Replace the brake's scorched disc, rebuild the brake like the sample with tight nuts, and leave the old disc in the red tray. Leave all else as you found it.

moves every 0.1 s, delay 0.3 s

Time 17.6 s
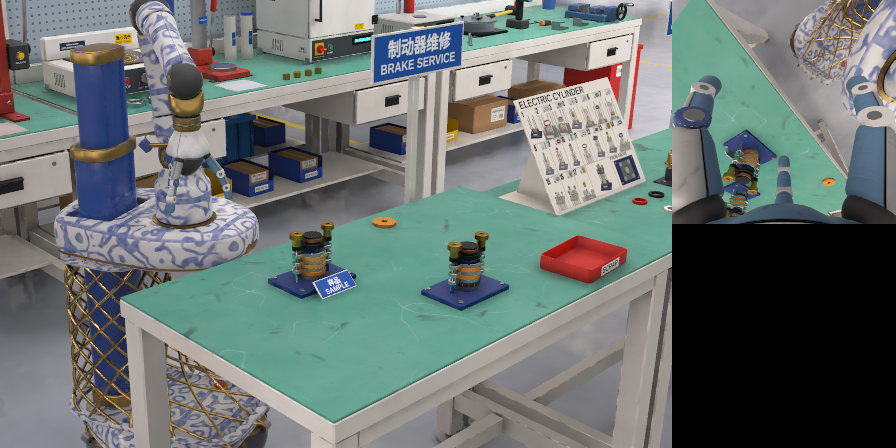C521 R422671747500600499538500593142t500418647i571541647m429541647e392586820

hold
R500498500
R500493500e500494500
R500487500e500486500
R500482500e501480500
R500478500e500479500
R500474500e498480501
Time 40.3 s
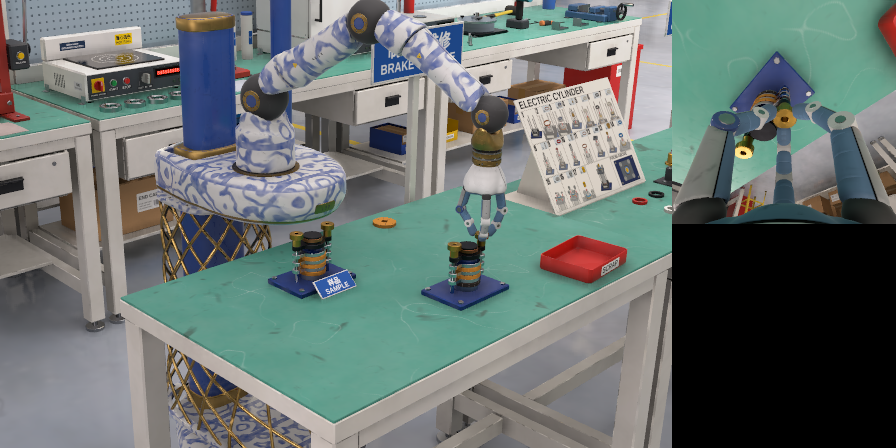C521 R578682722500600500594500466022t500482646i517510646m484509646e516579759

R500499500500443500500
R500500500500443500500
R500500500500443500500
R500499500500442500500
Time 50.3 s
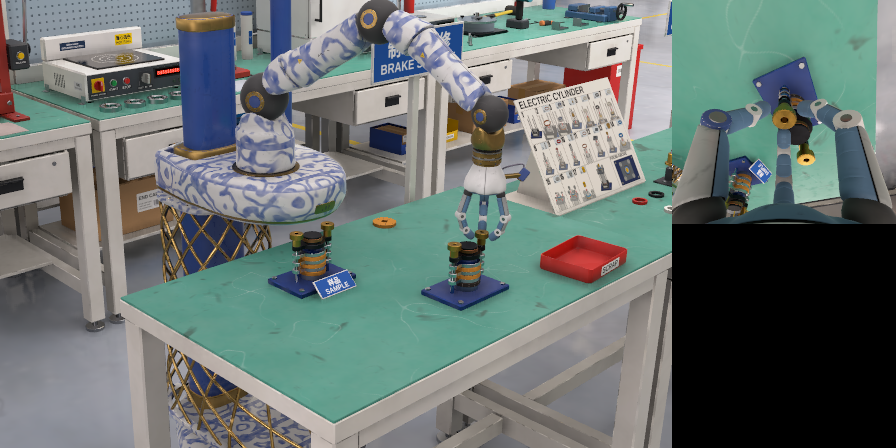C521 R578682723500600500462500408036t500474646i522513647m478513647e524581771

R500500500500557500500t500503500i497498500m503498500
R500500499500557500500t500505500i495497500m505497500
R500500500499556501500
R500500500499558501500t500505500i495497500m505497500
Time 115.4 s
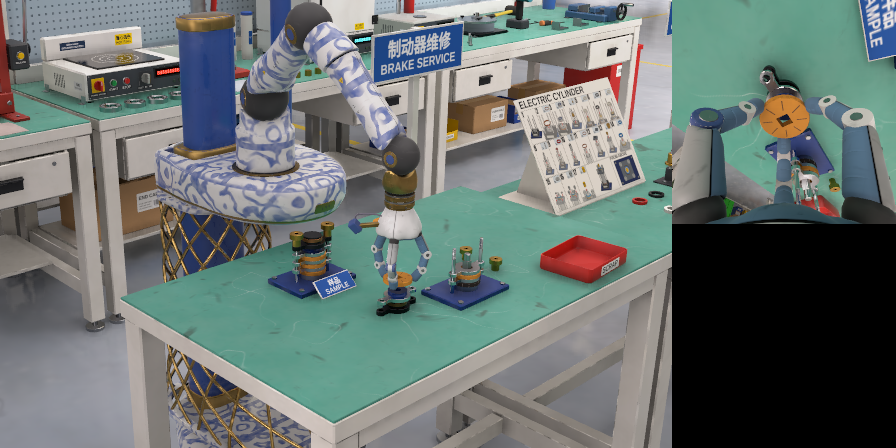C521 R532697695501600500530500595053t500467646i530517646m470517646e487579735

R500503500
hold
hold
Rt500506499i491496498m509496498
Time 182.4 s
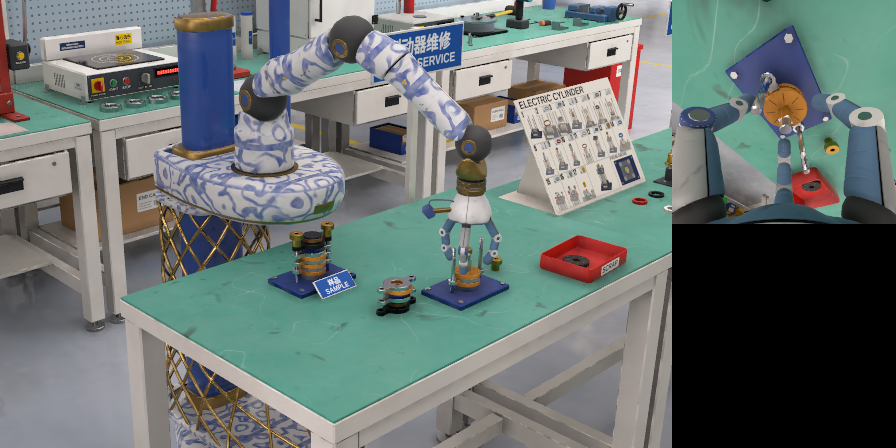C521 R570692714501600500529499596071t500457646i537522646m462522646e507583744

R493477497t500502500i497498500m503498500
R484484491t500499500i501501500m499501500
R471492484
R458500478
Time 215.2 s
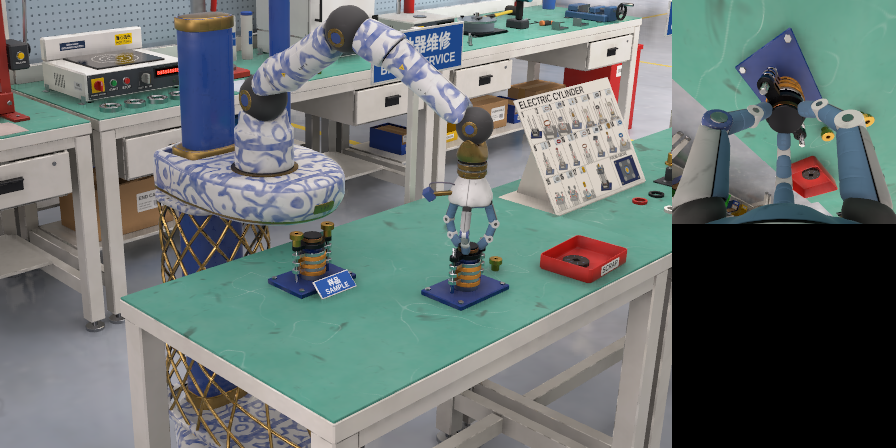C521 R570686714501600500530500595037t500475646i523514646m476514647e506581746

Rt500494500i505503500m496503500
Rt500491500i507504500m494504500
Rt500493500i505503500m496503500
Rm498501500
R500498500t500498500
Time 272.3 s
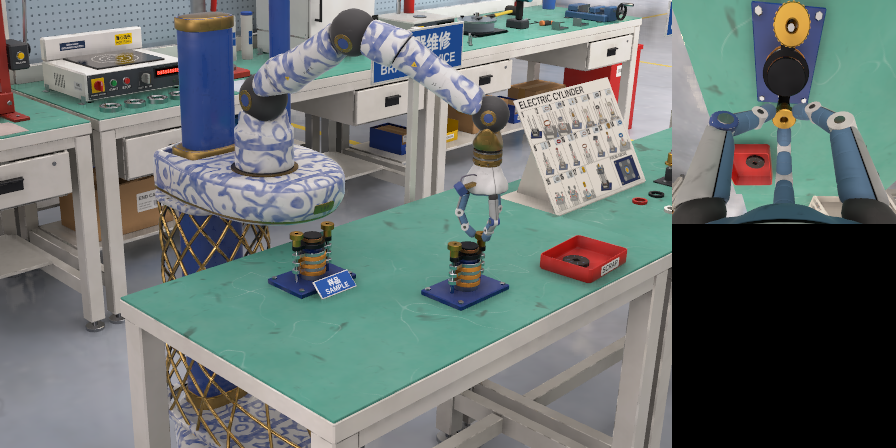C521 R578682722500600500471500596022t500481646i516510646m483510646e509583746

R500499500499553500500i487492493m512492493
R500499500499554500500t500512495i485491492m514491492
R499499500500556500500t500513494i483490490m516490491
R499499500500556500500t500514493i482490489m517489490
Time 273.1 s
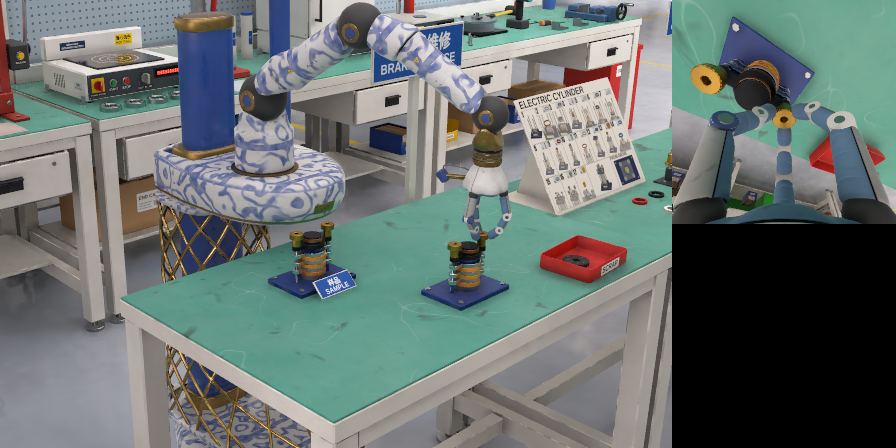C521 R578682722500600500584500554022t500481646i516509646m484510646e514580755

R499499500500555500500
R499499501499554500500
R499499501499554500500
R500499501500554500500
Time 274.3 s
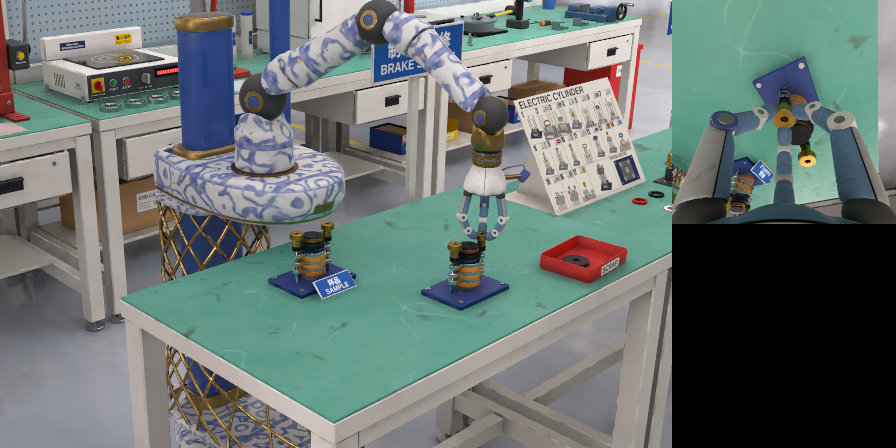C521 R578682722500600500461500408022t500482646i516510646m484510646e524582771

R500499500500555500500
R500499500500555501500t500510496i486492493m512491493
R500499501500555501500t500503499i495497498m504497498
R500499500499546500500t500499500i500501500m499500500
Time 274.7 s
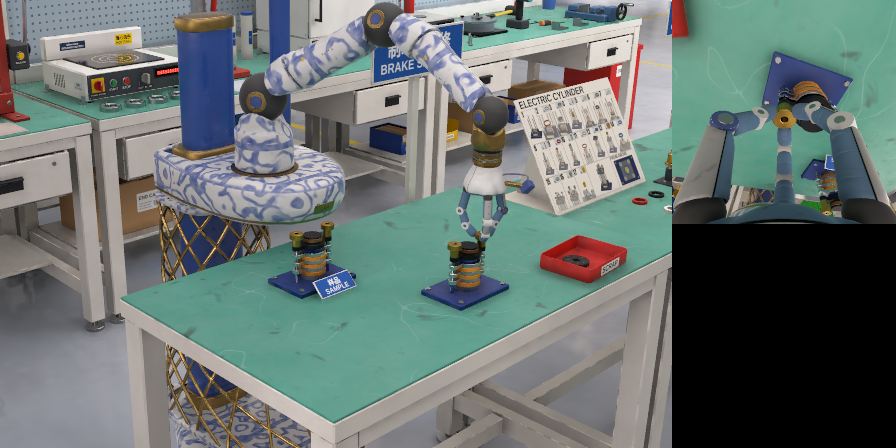C521 R578682722500600500405500468022t500482646i516510646m484510646e528584776

R500500500500506500500i501501500m499500500
R500500501500465500500t500499500m499500500
R500500501500447500500t500498500i501501500m498501500
R499499501500444500500t500496500i503501500m497502500
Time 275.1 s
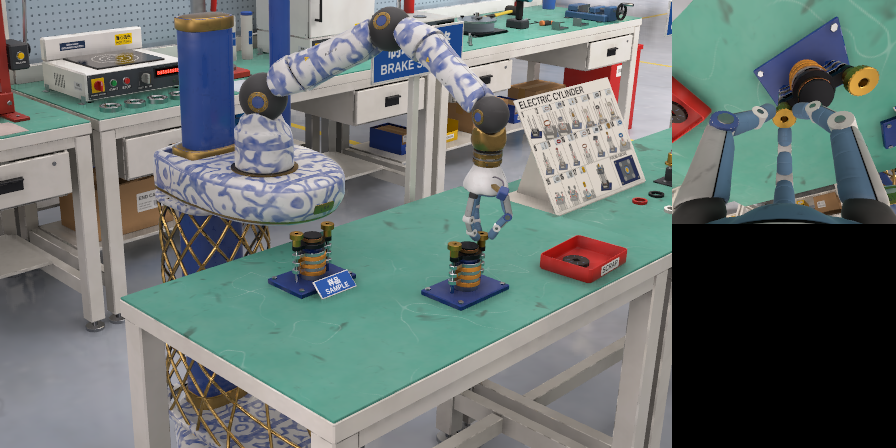C521 R578682722500600500406500535025t500480646i518510647m483511646e530586779

R500499500501443500500i503501499
R499500500501443500500
R499500499500443499500t500499500m499501500
R499499500500443500500t500499500i501500500m499500500
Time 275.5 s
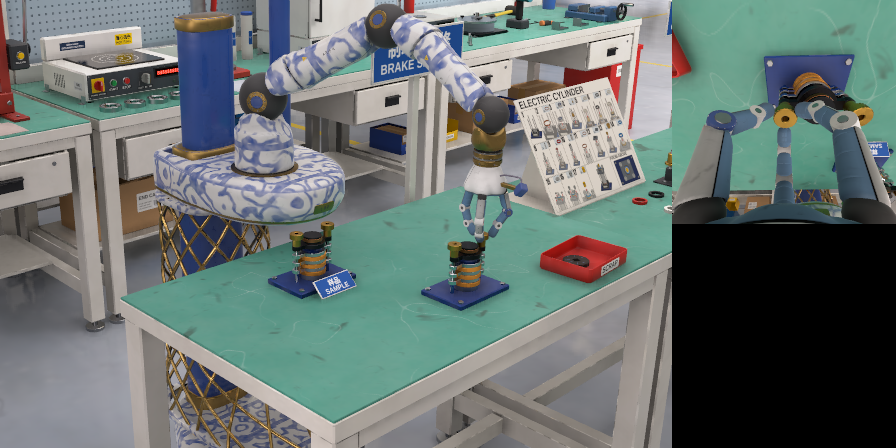C521 R578682723500600500409500459030t500477646i520512647m480512646e526583774

R500499500500444500500t500498500m499500500
R500500500501444500500m499500500
R499500500501443500500
R499500499501444500500e494498490
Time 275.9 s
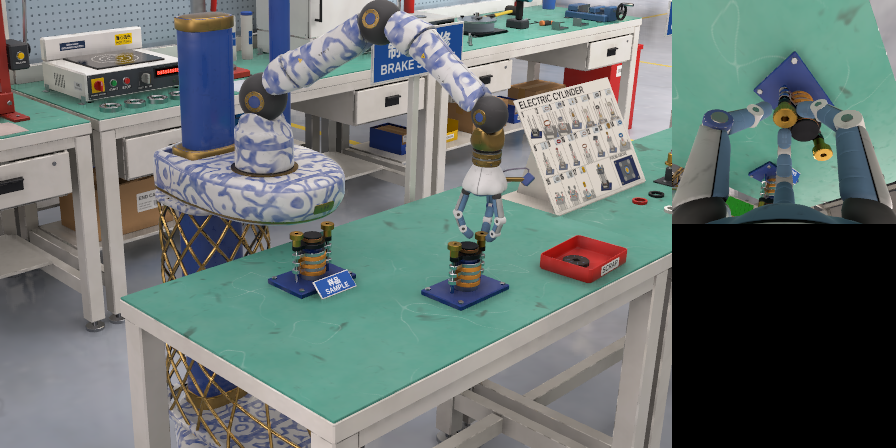C521 R578682723500600499474499404034t500475646i522513646m479513646e523581769

R500500500500444500500m499500500
R500500500500444500500
R499499499501444500500
R500499499501443500500
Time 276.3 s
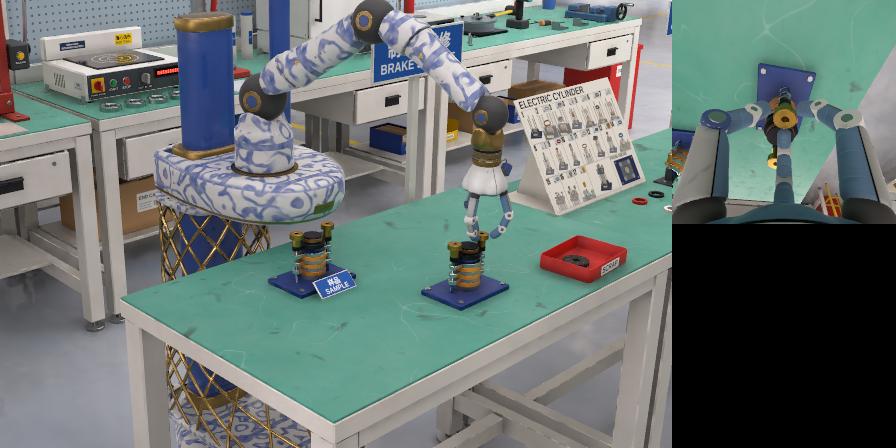C521 R577682723500600500557500418035t500474646i522512646m478513646e520579764

R500500500500443500500
R500500500500444500500t500502500i499499500m502499500
R500499499501444500500t500504500i497498500m504498500
R500500499501443500500t500504500
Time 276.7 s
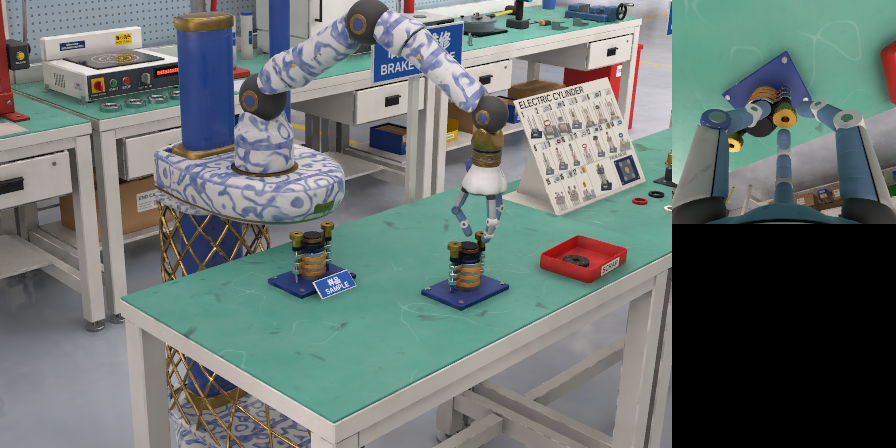C521 R577682722500600500600500491036t500474646i522512646m478513646e516579758

R500501500500444500500t500504500i497499500m504498500
R500501501500447500500t500504500i496498500m504498500
R500501500500468500500t500504500m504498500
R500500500500489500500t500499500i496498500m500501500
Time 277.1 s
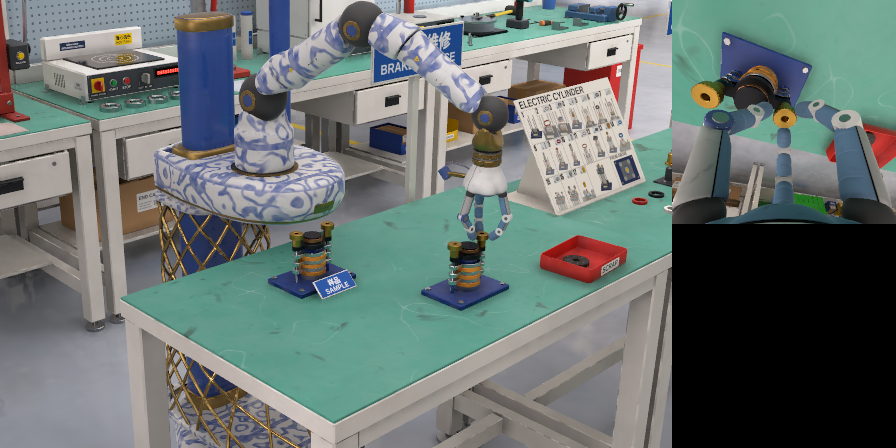C521 R578682722500600500571500570029t500478646i520511646m481511646e512580753

Rt500503499i496498499m505497498
R500500500t500509496i489494495m512493494
R500500500500502500500t500514494i485491492m517490491
R500500500500508500500t500516492i481489488m520488488
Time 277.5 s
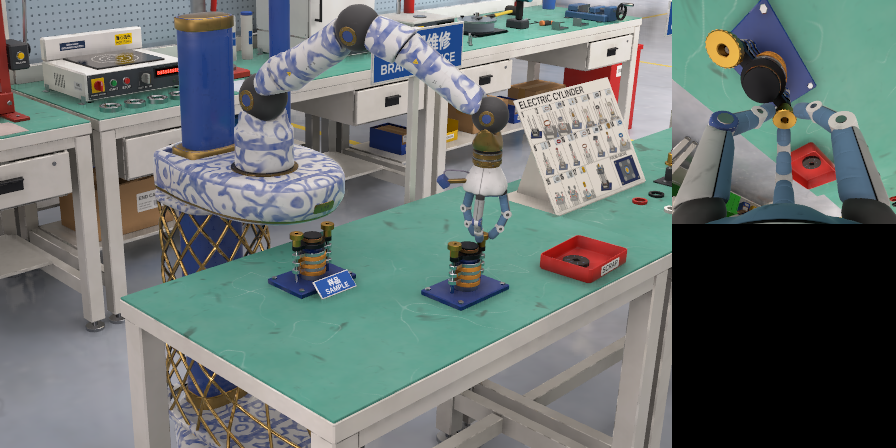C521 R578682722500600500538500593026t500479647i518510647m481510647e511581751

R500500500500515500500m520488488
R500499500500518500500
R500499500500519500500
R500499500500519500500i481490489
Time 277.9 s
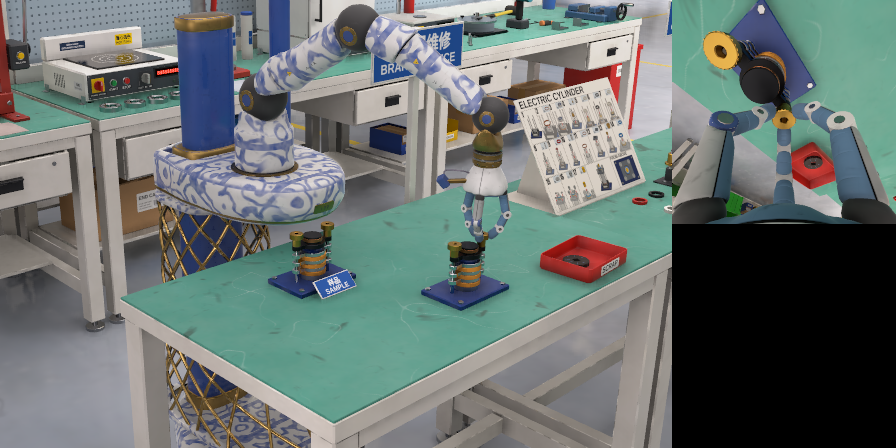C521 R578683722500600500545500589022t500481646i516509646m484510646e512581751

R499499500500518500500
R499499500500518500500
R499499500500518500500
R500499500500518500500
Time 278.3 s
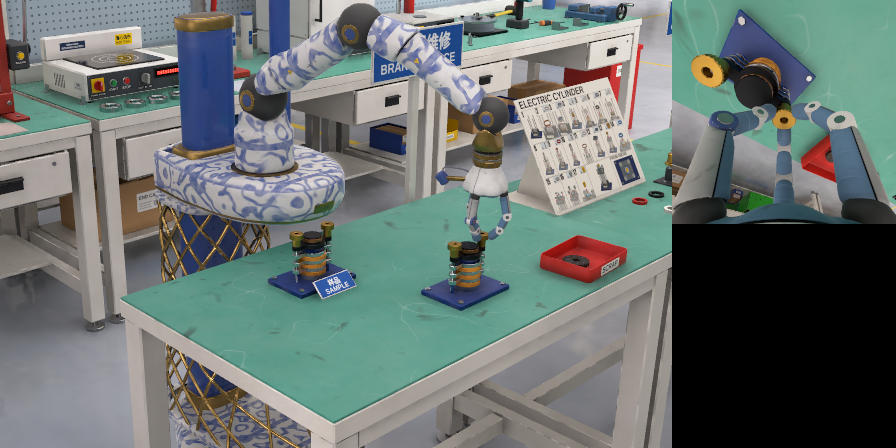C521 R578683722500600500569500573022t500481646i517509646m484510646e513581753

R500499500499518500500
R499499500499518500500
R499499500500518500500
R500499500500518500500
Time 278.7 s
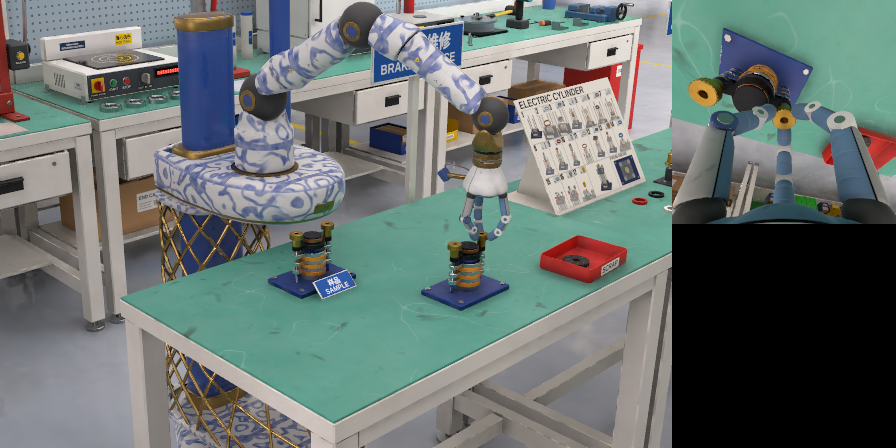C521 R578683722500600500586500551022t500481646i517509646m484510646e514580755

R499499500500518500500m519487489
R499499500500518500500
R499499500500518500500
R499499500500519500500t500517491i478489486m521485486
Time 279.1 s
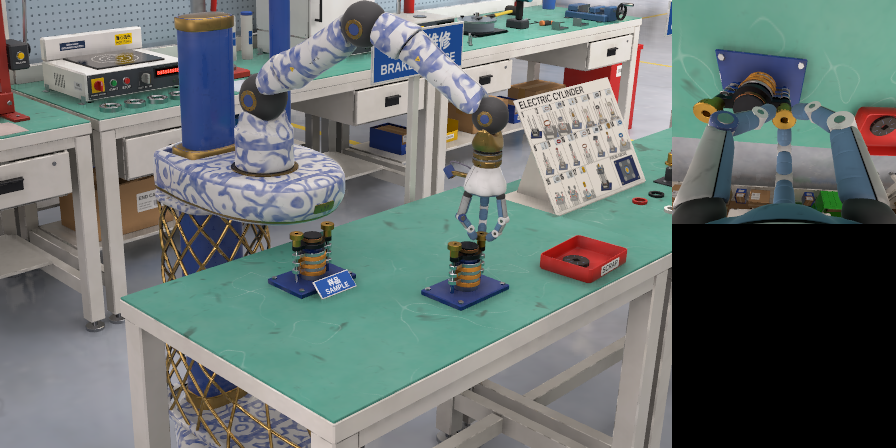C521 R578683722500600500597500526022t500481646i517509646m484510646e515580757

R499499500500518500500t500519490i475487484m524483483
R500499500500518500500t500521489i473486481m526482481
R499499500500518500500
R499499500500518500500
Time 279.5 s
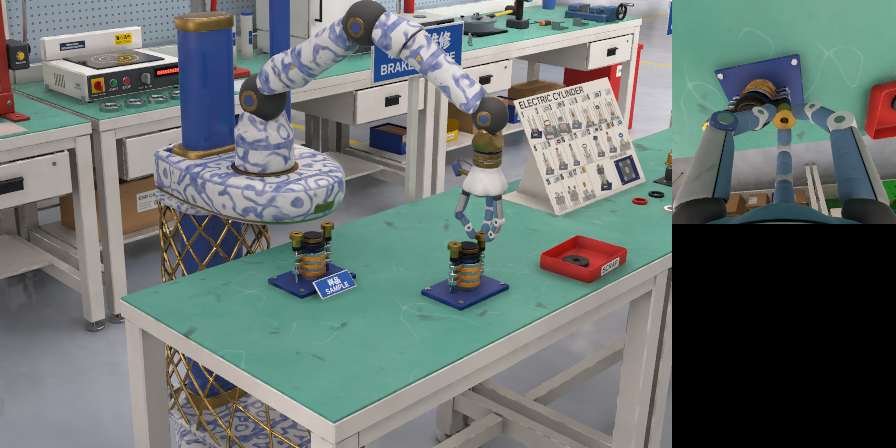C521 R578683722500600500600500498022t500482646i516509646m484510646e516580758

R499499500500518500500
R499499500500518500500
R499499500500518500500
R499499500499518500500
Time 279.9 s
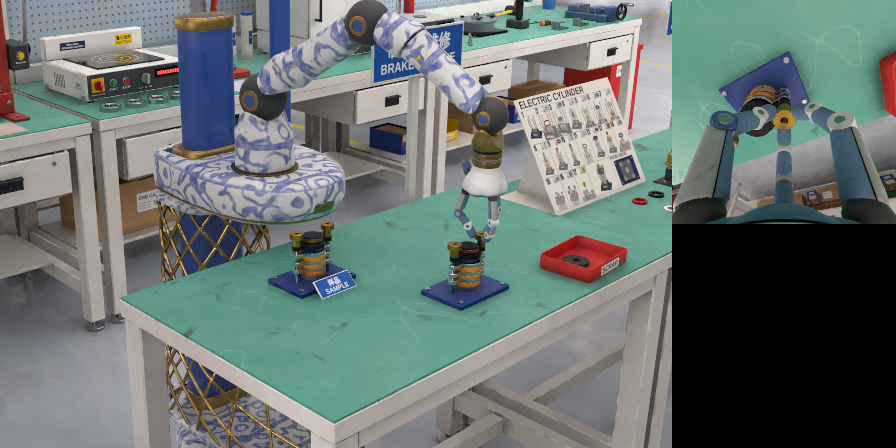C521 R578683722500600500595500470021t500482646i516509646m484510646e517580760

R499499501499518500500
R499499501500518500500
R499499500500518500500
R499499500500519500500
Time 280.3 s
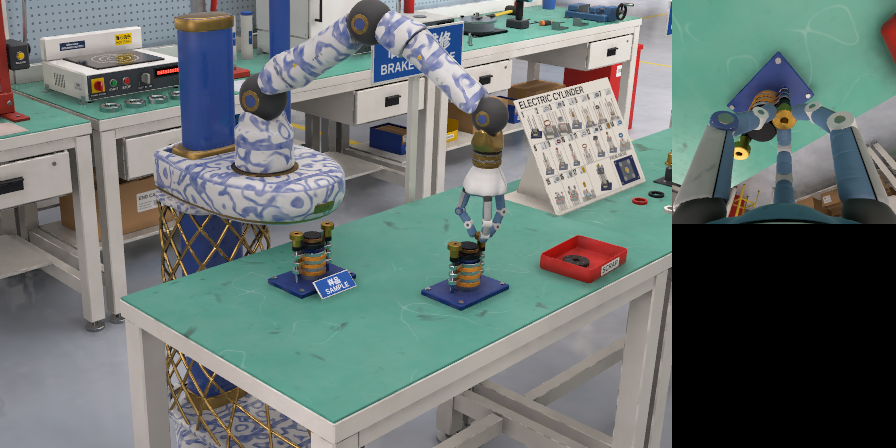C521 R578683722500600500584500445021t500482646i516509646m484510646e518579762

R499499500500518500500
R499499501500518500500
R499499501500518500500
R500499501500518500500
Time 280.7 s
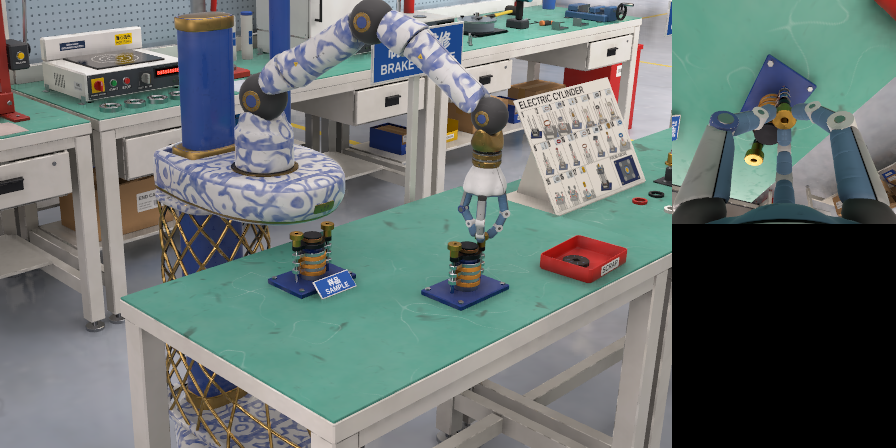C521 R578683722500600500565500424021t500482646i516509646m484510646e519580764

R500499501500518500500
R499499501500513500500
R499499500500508500500i472487481m525481481
R499499500500507500500
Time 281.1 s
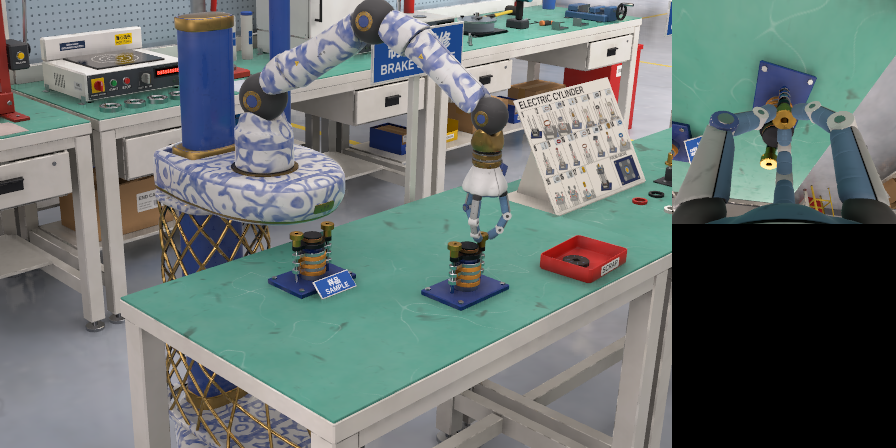C521 R578683722500600500542500409021t500482646i516509646m484510646e521580765

R499499501500506500500
R499499501500506500500
R499499501500506500500
R499499501500506500500
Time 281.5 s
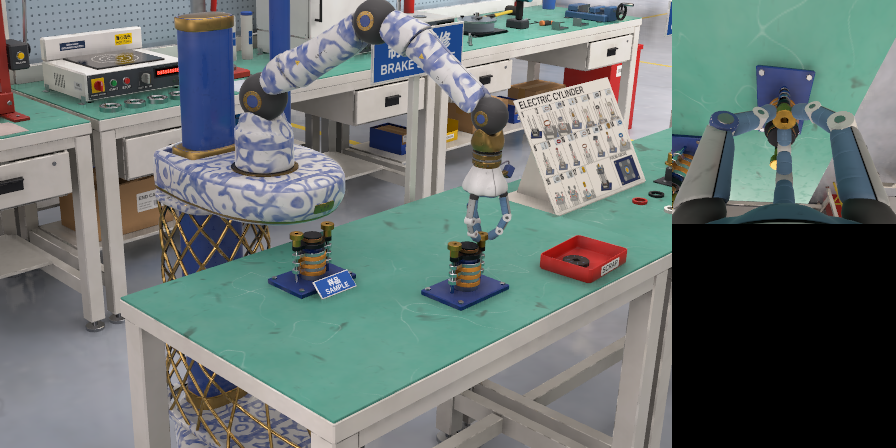C521 R578683722500600500530500404021t500482646i516509646m484510646e521580766

R499499501500506500500
R499499501500506500500
R499499501500506500500
R499499501500506500500
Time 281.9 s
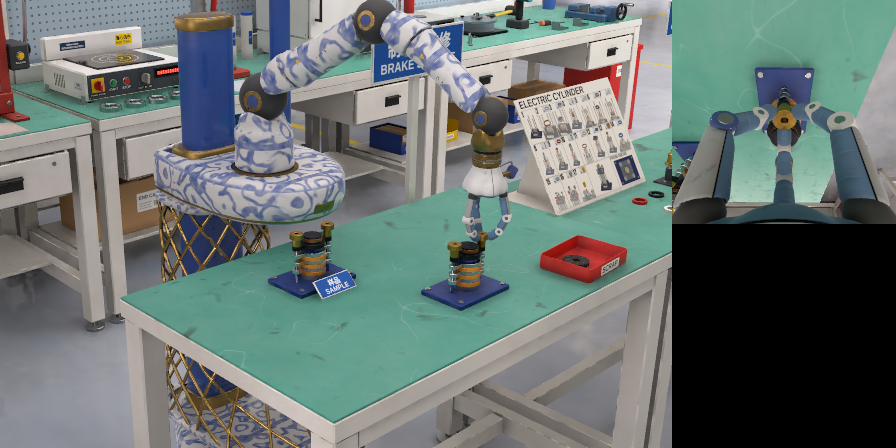C521 R578683723500600500521500402021t500482646i516509646m484510646e521580767

R500499501500506501500
R500499501500506501500
R499499501500506500500
R499499500500506500500
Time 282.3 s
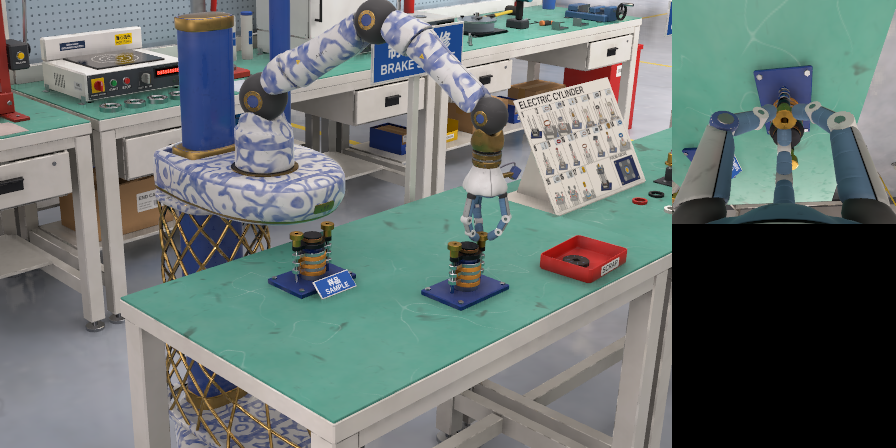C521 R578683723500600500512500401021t500482646i516509646m484510646e522580767

R499499500500506500500
R499499501500507500500
R499499501500507500500
R500499501500506500500
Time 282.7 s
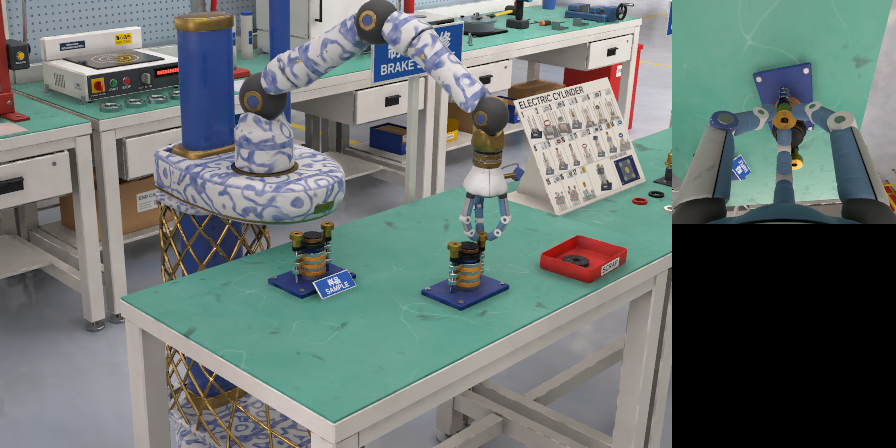C521 R578683722500600500503500400021t500482646i516509646m484510646e522581768

R500499501500506500500
R499499501500506500500
R499499501500506500500m525480481
R499499501500507500500
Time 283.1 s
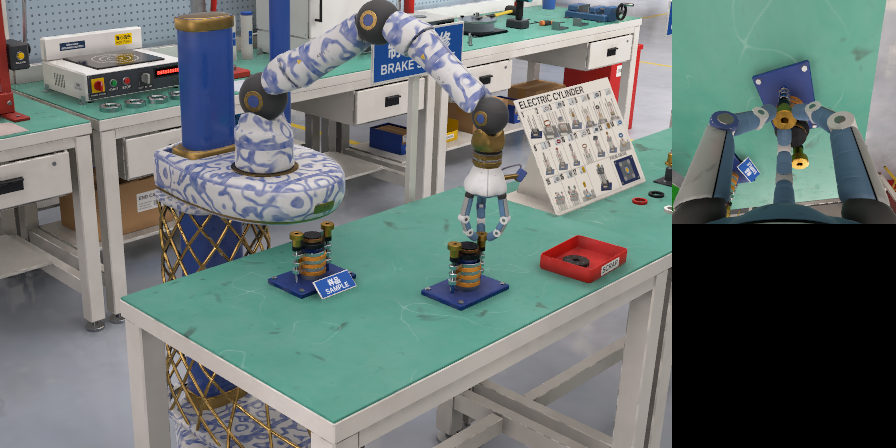C521 R578683722500600500493500400021t500482646i516509646m484510646e523581768

R500499501500507500500
R500499501500506500500
R499499501500506500500
R499499501500506500500
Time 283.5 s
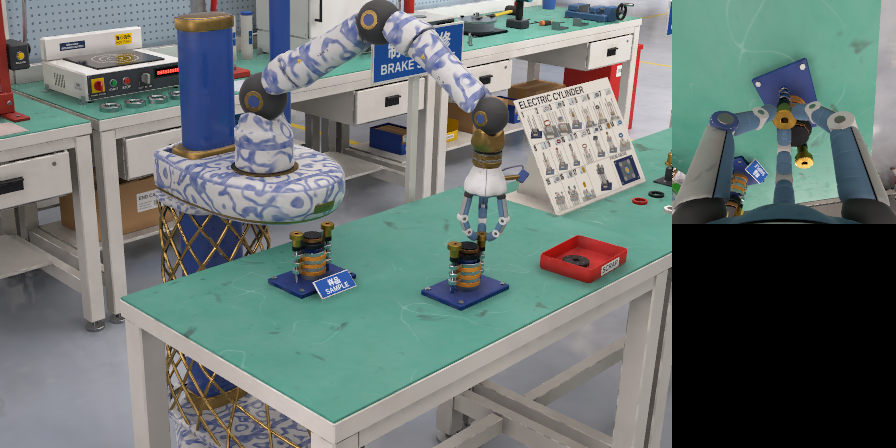C521 R578683722500600500484500401021t500482646i516509646m484510646e523581769

R500499501500506500500
R500499501500507500500
R500499501500508500500
R500499501500511500500
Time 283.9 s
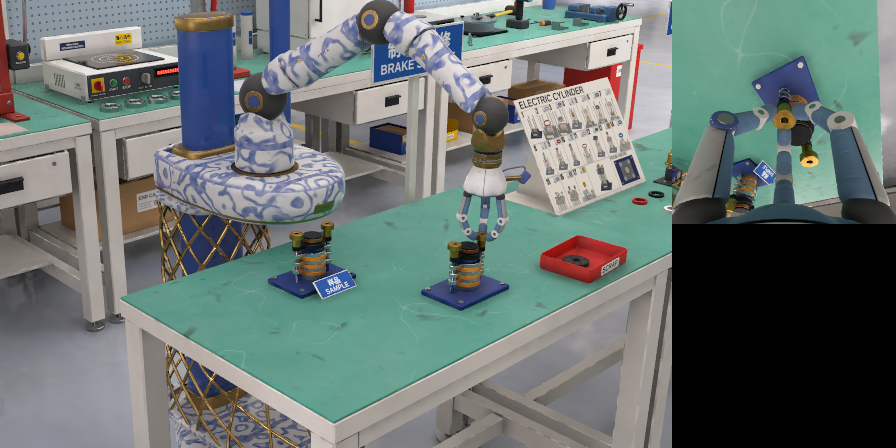C521 R578683722500600500475500403021t500482646i516509646m484510646e523581770

R500499501500515500500t500520489i471488481
R500499500500513500500
R499499500500509500500
R499499500500507500500t500519490i469490480
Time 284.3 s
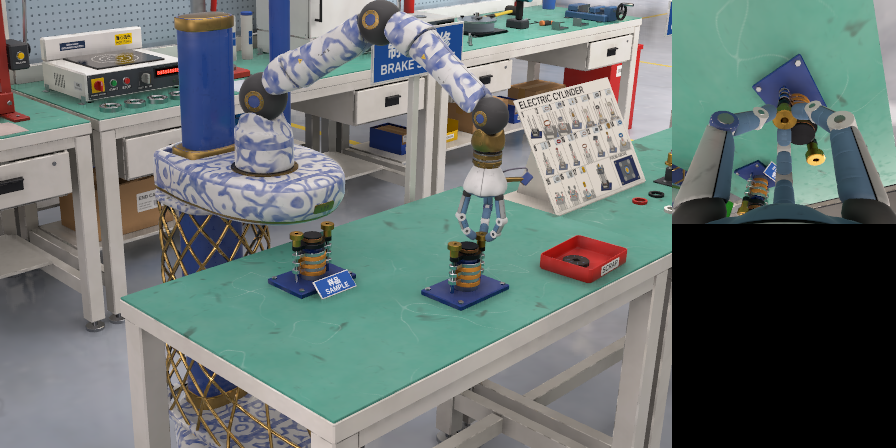C521 R578683723500600500461500408021t500482645i517508646m483509646e524581771

R499499500500507500500
R499499500500507500500
R499499501500506500500i468492480m526482481
R500499501500506500500
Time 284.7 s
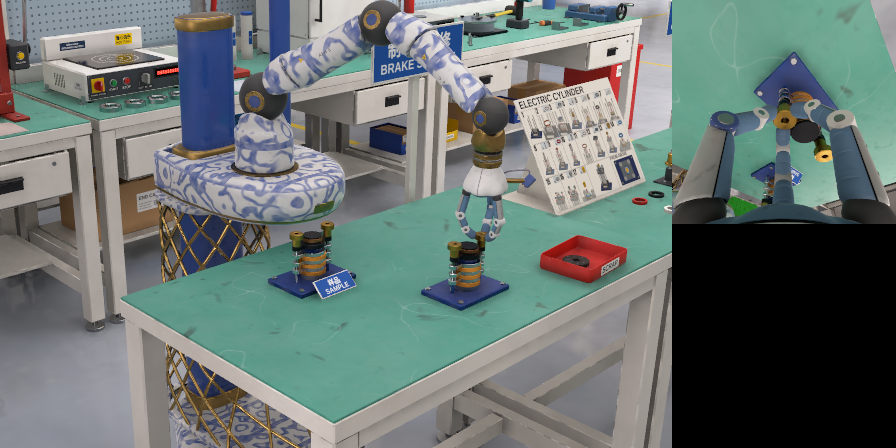C521 R578683723500600500449500414021t500483645i518507645m483508646e524582771

R500499501500507500500
R499499500500507500500
R499499500500506500500
R499499500500506500500i468493480m524479481
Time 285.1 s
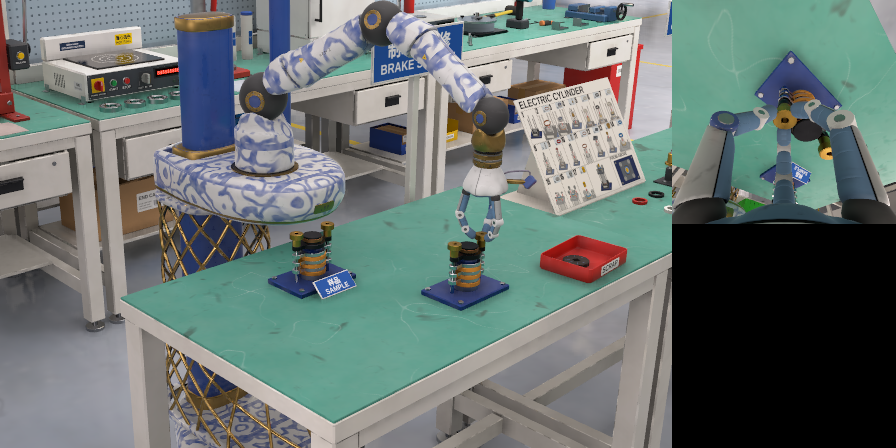C521 R578683723500600500442500419021t500483645i517507646m484510646e525582772

R500499500500507500500
R500500500500499500500
hold
hold
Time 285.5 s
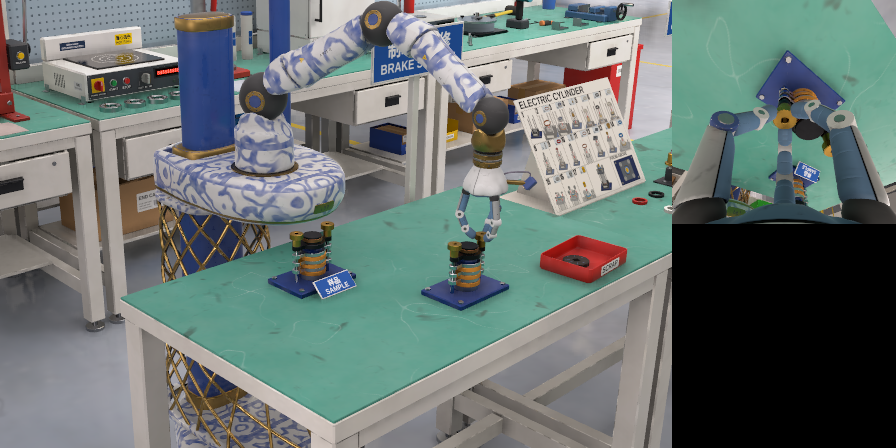C521 R578683723500600500434500425021t500483645i517507646m485510646e525582772

hold
Ri468493480m524478481
R499499500500502500500
R499499500500506500500
R500500500500510500500
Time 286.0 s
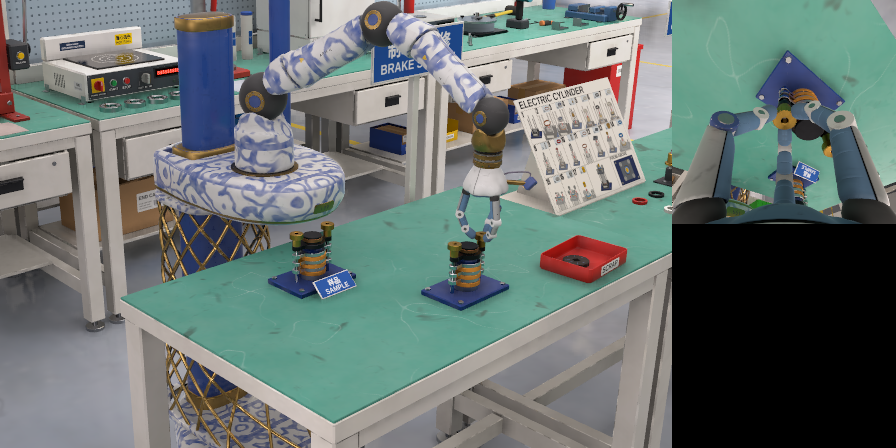C521 R578683722500600500437500423021t500483645i517508645m484510646e525582772

R500499500500512500500
R500499500500498500500
Ri467494480m523476481
hold
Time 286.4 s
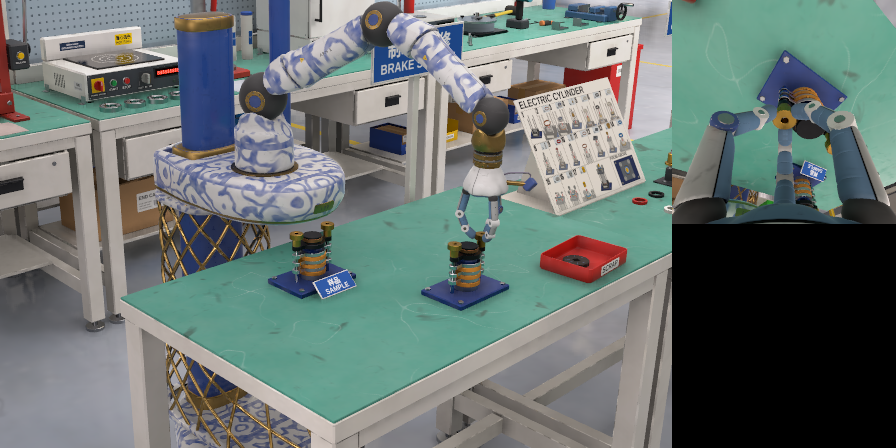C521 R578683722500600500428500431021t500482645i517508645m485511646e525583772

hold
R499500500
Rt500514494i476493487m518483488
Rt500504498i493498497m505495497
Rt500499500i501500500m499500500
Ri501501500m499501500
Rt500499500i500502500m498501500
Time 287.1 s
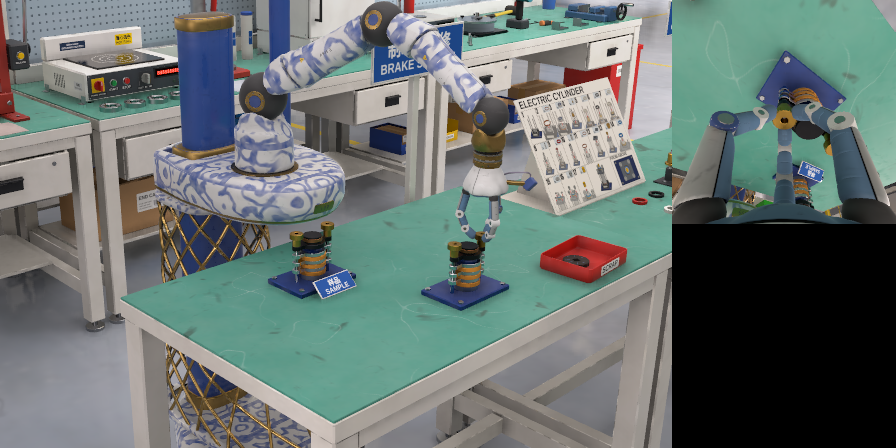C521 R578683722500600500433500426023t500481646i518509646m484511646e525582772

R500500500t500498500i501502500m498501500
Rt500494500i504504500m494503500
Rt500493500i506504500m494502500
Ri504502500
hold
R500498500
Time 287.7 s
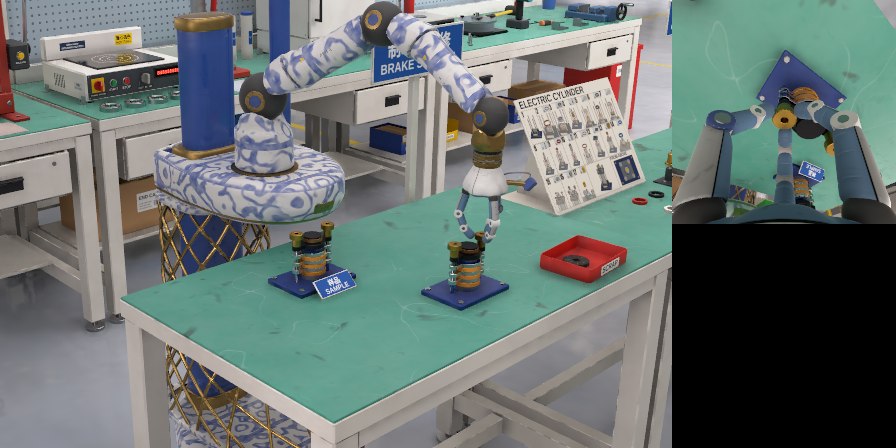C521 R578683722500600500432500426032t500476646i521512646m480513646e525582772

R500492500
R500486500500499500500
R499481499500497500500
R497480497500491500500
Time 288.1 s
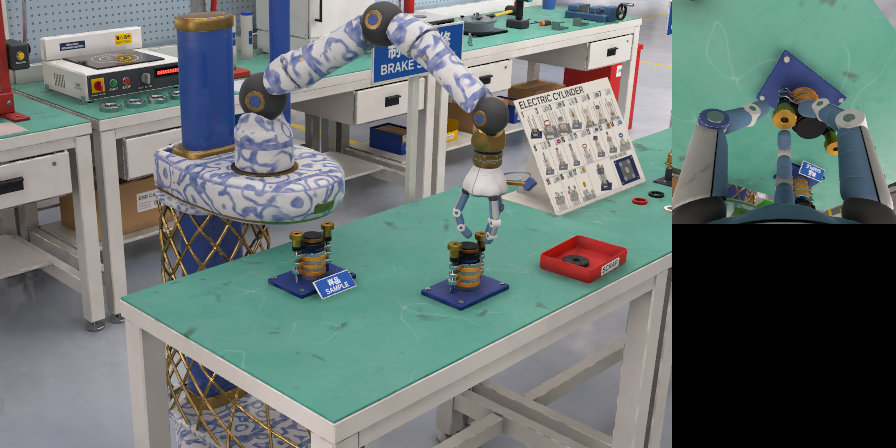C521 R578682722500600500432500426039t500472646i524514646m476514646e525582772

R492484494500477500500
R488490490500462500500
R486496487501452500500
R485499486501447500500
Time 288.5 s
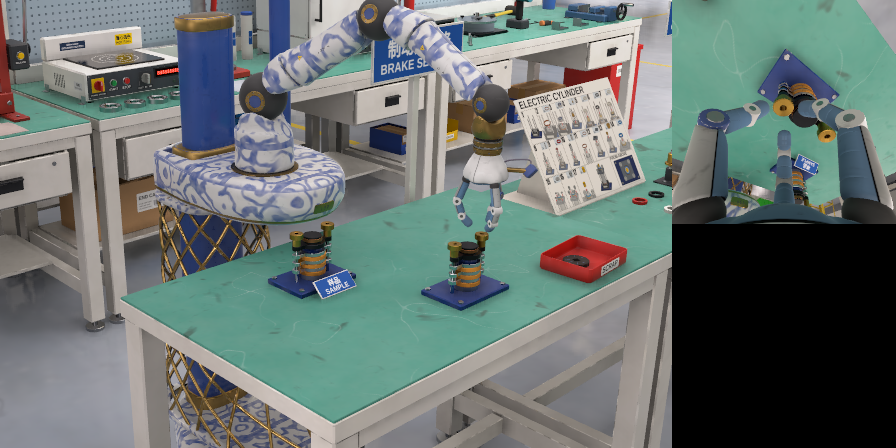C521 R577674722500600500441500419039t500472646i524514646m476514646e521577772

R484501486500445500500
R484500486500444500500
R485500486501444500500
R485502486501445500500
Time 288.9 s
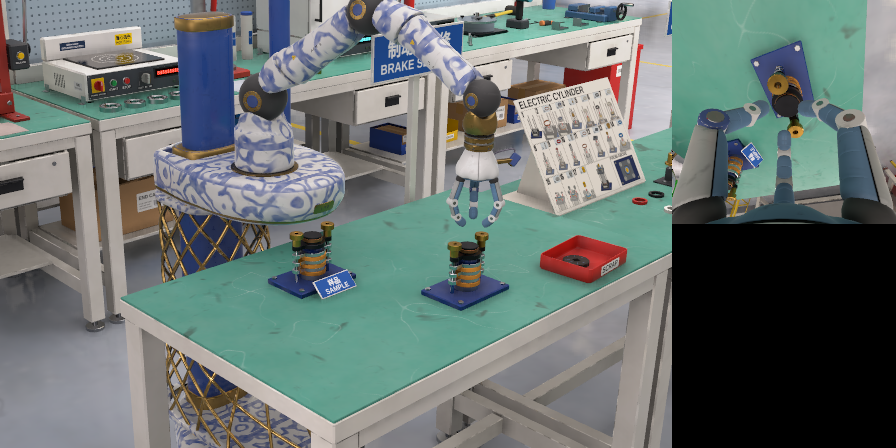C521 R570673716500600500512500401039t500472646i524514646m476514646e515574764

R486506487500451500500
R488510490500461500500
R493515494500476500500
R497518498500489500500t500502500i498499500m502498500
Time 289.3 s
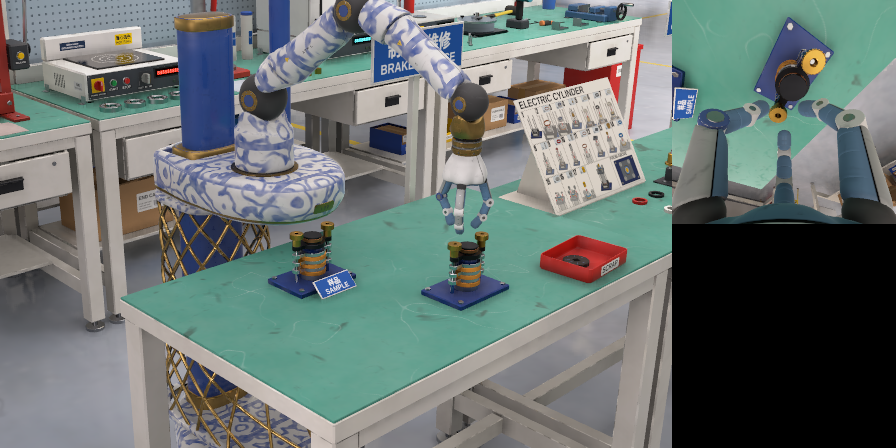C521 R564673710500600500582500442039t500472646i524514646m476514646e509573757

R500516500t500504500i497498500m504497500
R500511500
R500505500t500504500i497498500m504498500
Rt500504500i497498500m504498500
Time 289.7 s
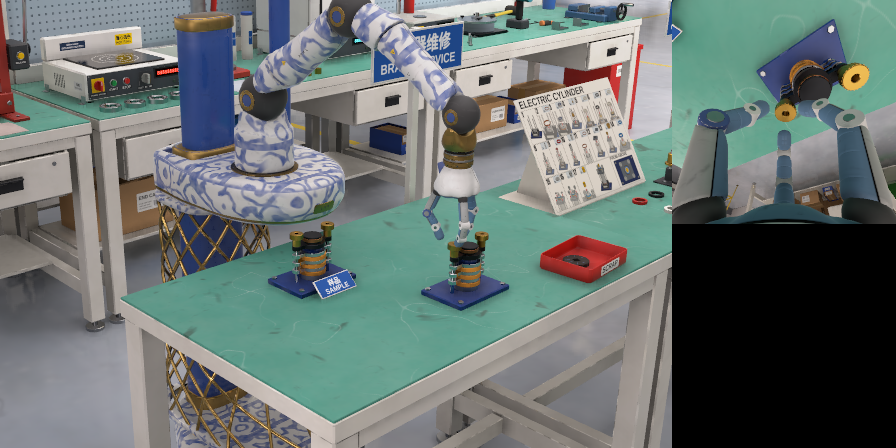C521 R561680708500600500596500471037t500473646i523513646m477513646e508576753

Rt500504500i497498500m504498500
Rt500504501i497498501m500500499
Rt500504501i499500501m499500500
Rt500505500i501501500
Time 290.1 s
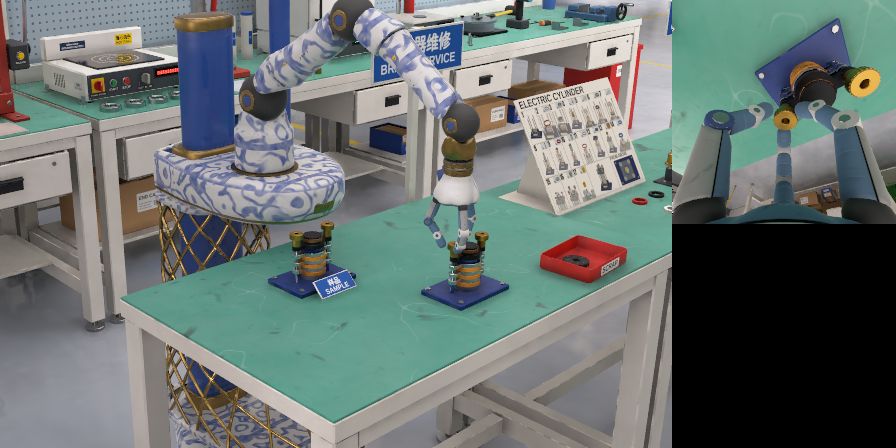C521 R561682707500600500595500470028t500479646i519511646m481511647e509576753

Rt500504498i494497497m506497498
Rt500510495i485491493m514492494
Rt500515492i479488489m520489489
Rt500515492
Rm520490489
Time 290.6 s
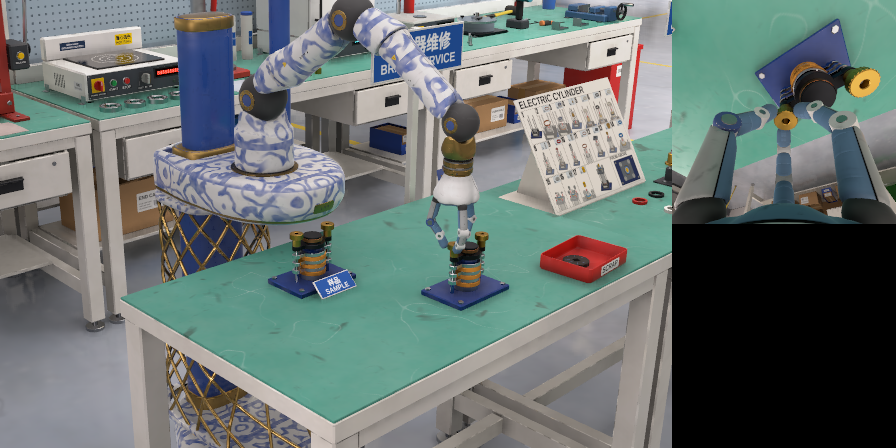C521 R561682708500600500595500470022t500483646i517509646m482510646e509576753

Rt500515492
Ri480490489m521489489
R500499500500501500500t500517491i478489487m522488487
R500499500500508500500t500518490i477488486m524488486
R500499500500515500500i476487485m524487485
R500499500500518500500t500518490m524486485
R500499500500518500500i474489484m524485484
R500499500500518500500t500519489i472490484m523484484
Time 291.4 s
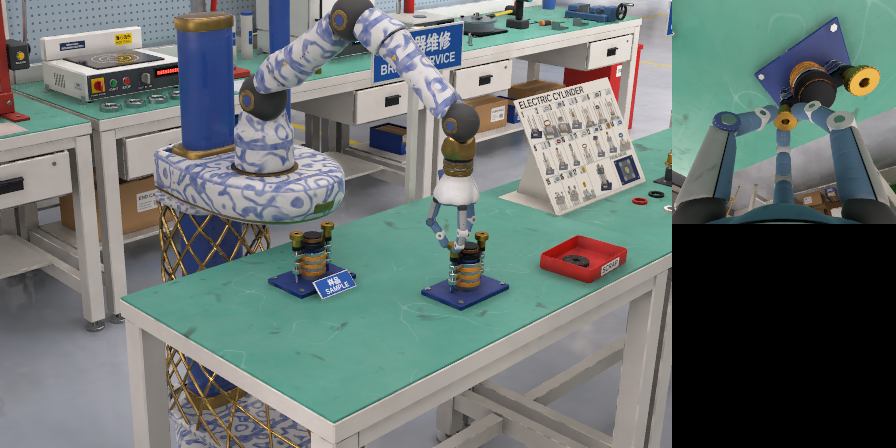C521 R561683708500600500593500462021t500484646i517508646m482510646e509576753

R500499500500518500500t500520488i470490482m524482483
R500499500500517500500t500521488m525481482
R500499500500518500500i469491481m524481482
R500499500500518500500
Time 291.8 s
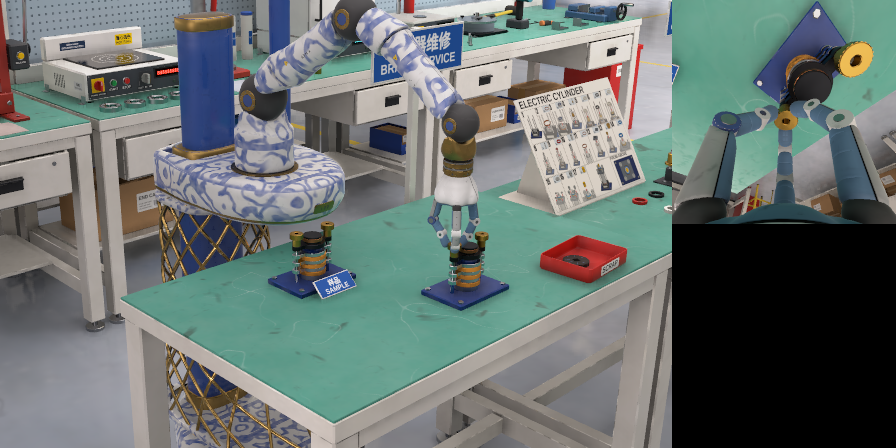C521 R561683708500600500579500438021t500484646i518506646m484511646e511576755

R500499500499518501500
R500499500500518501500
R500499500500518500500
R499499499500518500500
